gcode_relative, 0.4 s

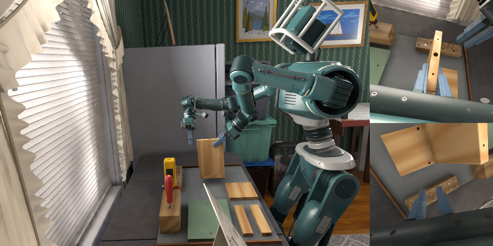R 527 -159 941, -2 33 -94, 19 93 32, 22. L 418 -66 961, 74 -7 -67, -9 -100 1, 15. Base. Camera 555 1122 1351, 0 -97 -23, -100 1 -4

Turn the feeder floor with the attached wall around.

T1 G91 G1 X39.8 Y-22.6 Z-30.1 A0.1 B9.2 C-30.8 S21.6
T2 G91 G1 X3.3 Y-2.9 Z-14.6 A0.4 B-1.6 C-0.4 S0.0
